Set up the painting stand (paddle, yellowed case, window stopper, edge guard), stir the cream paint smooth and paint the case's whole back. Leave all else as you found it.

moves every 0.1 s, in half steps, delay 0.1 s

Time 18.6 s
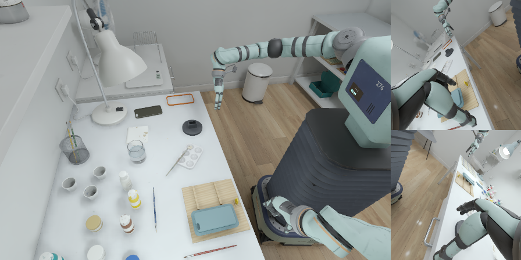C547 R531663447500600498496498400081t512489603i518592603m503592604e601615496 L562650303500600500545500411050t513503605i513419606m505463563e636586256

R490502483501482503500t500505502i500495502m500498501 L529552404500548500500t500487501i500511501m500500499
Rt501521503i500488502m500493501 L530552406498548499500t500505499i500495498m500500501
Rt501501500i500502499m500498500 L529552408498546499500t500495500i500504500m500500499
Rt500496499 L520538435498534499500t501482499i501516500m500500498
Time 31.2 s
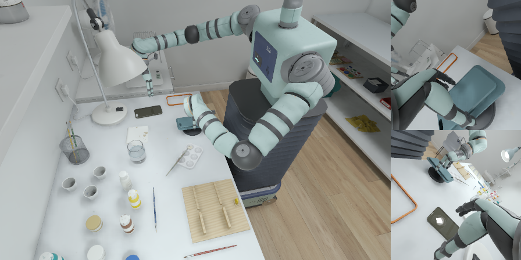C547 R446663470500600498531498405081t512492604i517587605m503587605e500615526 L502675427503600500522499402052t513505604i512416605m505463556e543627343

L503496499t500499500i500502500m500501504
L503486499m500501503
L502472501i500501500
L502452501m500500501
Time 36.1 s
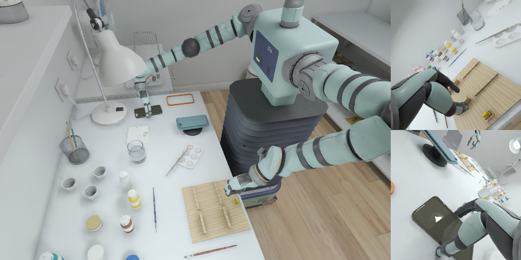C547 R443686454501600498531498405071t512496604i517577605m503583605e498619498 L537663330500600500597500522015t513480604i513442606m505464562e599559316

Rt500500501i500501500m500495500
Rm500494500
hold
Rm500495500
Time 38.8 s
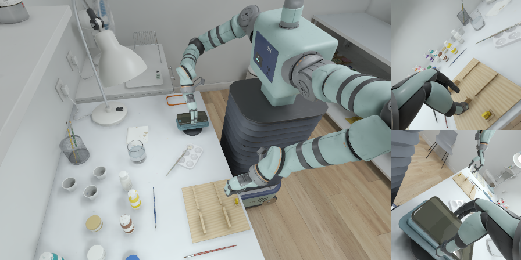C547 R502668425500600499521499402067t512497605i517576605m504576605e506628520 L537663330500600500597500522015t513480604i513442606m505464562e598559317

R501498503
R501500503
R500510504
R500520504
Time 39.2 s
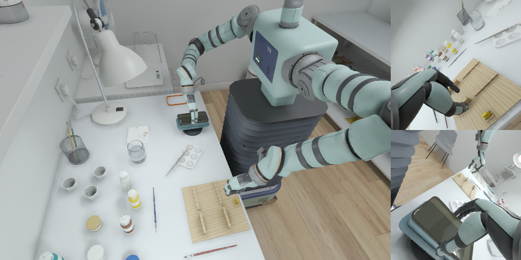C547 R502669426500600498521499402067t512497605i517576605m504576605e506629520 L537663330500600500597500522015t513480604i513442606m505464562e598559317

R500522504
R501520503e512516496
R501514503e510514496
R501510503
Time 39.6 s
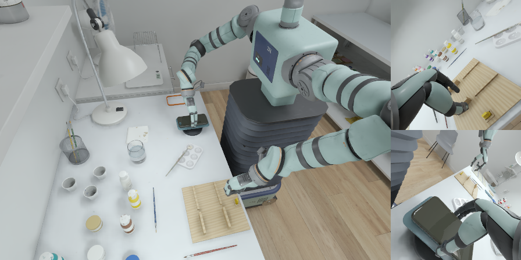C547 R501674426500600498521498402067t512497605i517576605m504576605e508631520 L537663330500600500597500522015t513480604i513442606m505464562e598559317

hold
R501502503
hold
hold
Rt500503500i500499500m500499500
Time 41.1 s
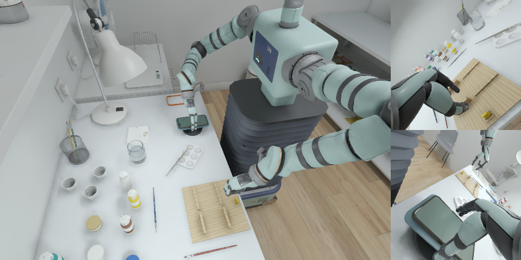C547 R501675426500600499521499402081t513487602i518589604m503588605e509633520 L537663330500600500597500522015t513480604i513442606m505464562e598559317

R502480501t500504502
R502464501t500506502
R501444503i500499500
R501448503
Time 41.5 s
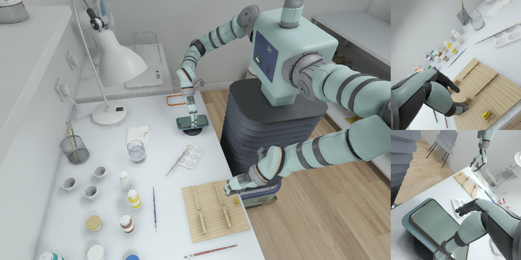C547 R501670426500600499521499402081t513491604i517587605m503587605e507630520 L537663330500600500597500522015t513480604i513442606m505464562e598559317

R503474503
hold
hold
hold
R486496544t500498500i500505499m500501501 L527534507
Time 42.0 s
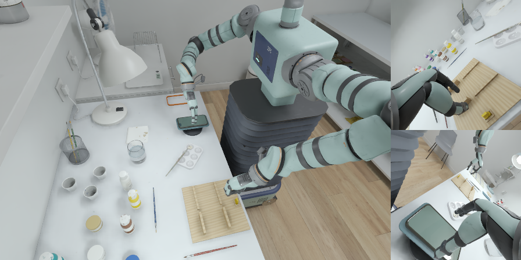C547 R502665426500600499521499402080t513493604i517583606m503587605e505627521 L537663330500600500597500522015t513480604i513442606m505464562e598559317

R473494588t500497499i500506498m500502500 L551568512
R470494605 L539546511
R471496607500498500500t500498499i500504499m500502500e533478583 L515512506
R469496606499498497500
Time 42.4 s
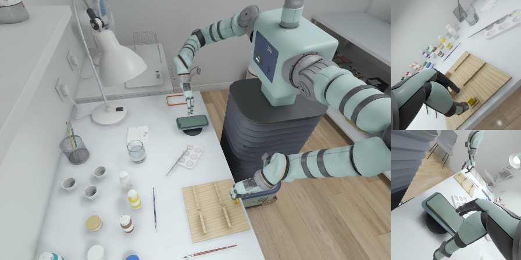C547 R496664444500600498521498402081t513491604i517588604m503589605e508623534 L544673332500600500597500522015t513480604i513442606m505464562e605571313

R468496604t500497499i500502499m500503499
R467496603m500502499 L502496501
R469496602t500500501i501500500m500499500
R473498597500498500500t500499499i500504498m500502499
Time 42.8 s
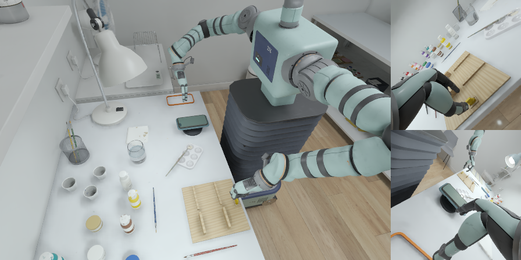C547 R489664467501600497522497402081t513488603i517588605m503591604e517617551 L544673332500600500597500522015t513480604i513442606m505464562e606571313

R475500587t500499499
R484500554i500505498m500502499
hold
hold
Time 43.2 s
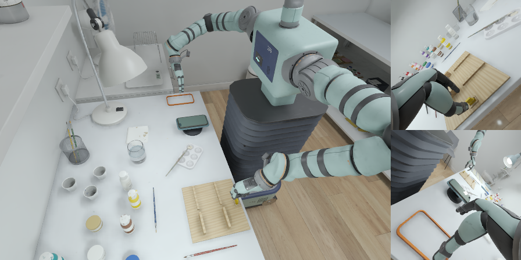C547 R484664482501600497523497403081t513487602i517589604m503593604e523611559 L544673332500600500597500522015t513480604i513442606m505464562e606571313

hold
hold
R502498501
hold
hold
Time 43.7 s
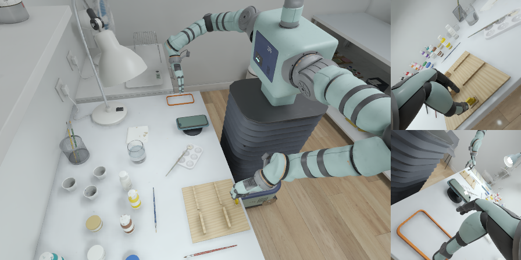C547 R484664482501600497523497403081t513487602i518590604m503593604e523611559 L544673332500600500597500522015t513480604i513442606m505464562e606571313

hold
L503518499500502500500
L502538501
R503498499t501500500 L502536501
Rt500499500 L502522501
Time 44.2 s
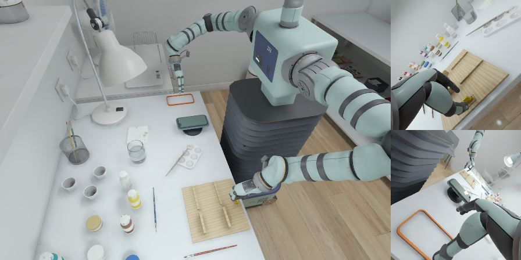C547 R484664482501600497523497403081t513487602i518591604m503593604e523611559 L544678332500600500598500522015t513480604i513442606m505464562e609578313

Rt500499500 L504510502
L501500503
hold
Lt500497500i500504500
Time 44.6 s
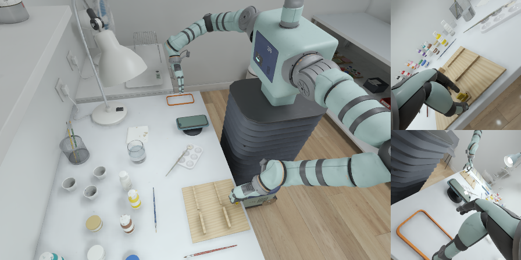C547 R484664481501600498523497403081t513486602i518591604m503593604e523612559 L544681332500600500598500522015t513480604i513442606m505464562e611583312

Lt500495500i500506500
Lt500495500i500506500
Lt500495500i500506500
Lt500496500i501506500
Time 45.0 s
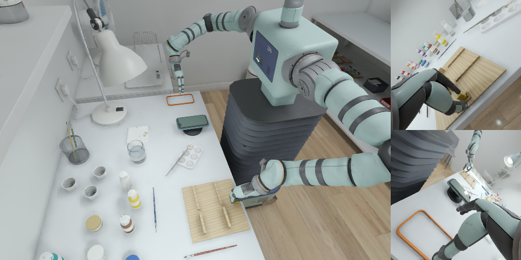C547 R484664481501600497523497403081t513486602i518591604m503593604e523612559 L544681332500600500598500522008t513476604i513447606m505464562e611583312

Lt500496500i501507500
Lt500496500i501507500
Lt500496500i501506499
Lt500495500
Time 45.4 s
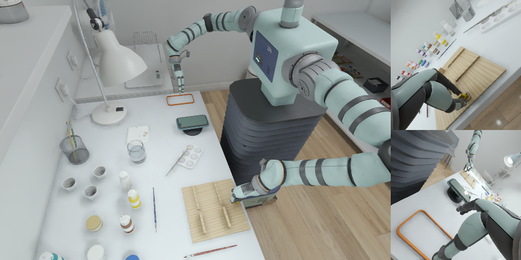C547 R484664481501600497523497403081t513486602i518591604m503593604e523612559 L544681332500600500598500522000t513472605i514454606m505464563e611583312

Lt500499499
Lt500495498i501506498m500500499
Lt500494497i501509497m500500497
Li501508497
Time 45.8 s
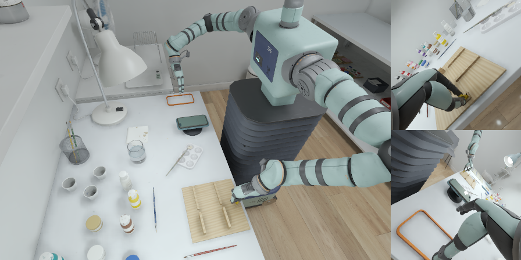C547 R484664481501600497523497403081t513486602i518591604m503593604e523612559 L544681332500600500598500522000t513470604i514456606m505464562e611583312

Lm500500497
Lm500500497
Li501506498
hold
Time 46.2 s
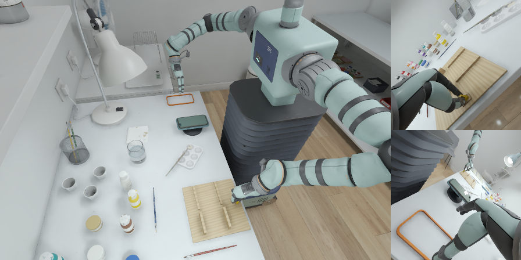C547 R484664481501600497523497403081t513486602i518591604m503593604e523612559 L544681332500600500598500522000t513470604i514457605m505463559e611583312

L502494501t501494499m500500497
L502482501
L500466504
L490450520
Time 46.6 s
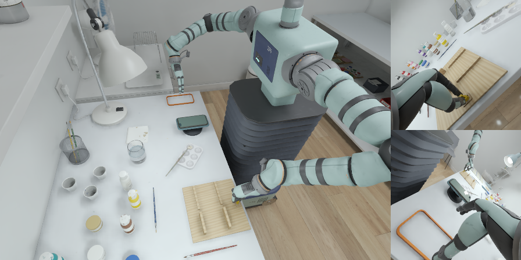C547 R484664481501600498523497403081t513486602i518591604m503593604e523612559 L544680332500600500598500522000t513470604i514457605m505463556e610581312

L478438538
L463434558
L457436569498500499500
L470460553
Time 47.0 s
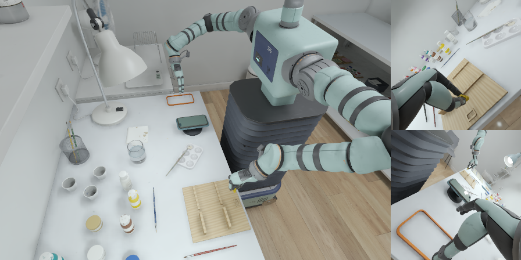C547 R484664481501600498523497403081t513486602i518591604m503593604e523612559 L539668340500600500598500522000t513470604i514457605m505463555e606573313

L486484529
L490496520497500501500e507550494
L490498520e517570496
L486496524497502501500e532610507
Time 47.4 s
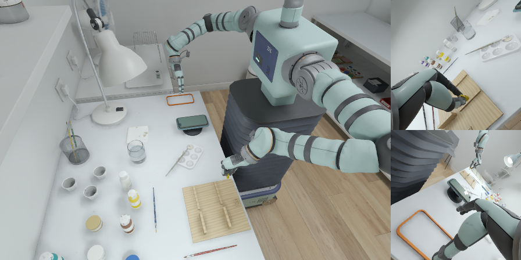C547 R484664481501600497523497403081t513486602i518591604m503593604e523612559 L533663348500600498598500522000t513470604i514457605m505463555e606583311

L480494527497502503500e559690539
L492494514497498501500e574734589
L504498502e552682599
L504500502498498499500e518614579
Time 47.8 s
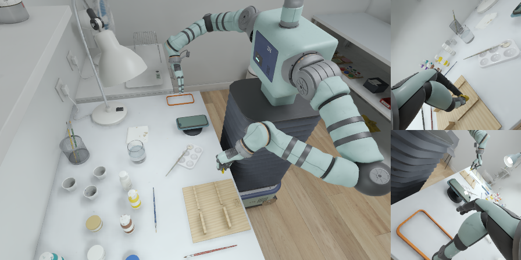C547 R484664481501600497523497403081t513486602i518591604m503593604e523611559 L530662353500600496598501521000t513469604i514457605m505463555e617619321

L498500504e500564548
Le496526520
L500498500500500500500
hold
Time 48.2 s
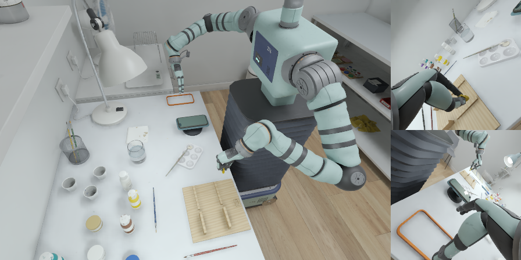C547 R484664482501600497523497403081t513486602i518591604m503593604e523612559 L530663353501600496598500522000t513469604i514457605m505463555e620636332

hold
hold
hold
hold
Lt502494498m500499499
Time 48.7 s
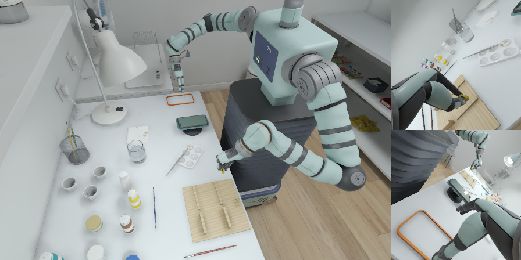C547 R484664482501600497523497403081t513486602i518591604m503593604e523612559 L530662353501600496598500522000t513469604i514457605m505463555e620635332

hold
hold
L453500520496498498500
L406500539492498499500e365554512
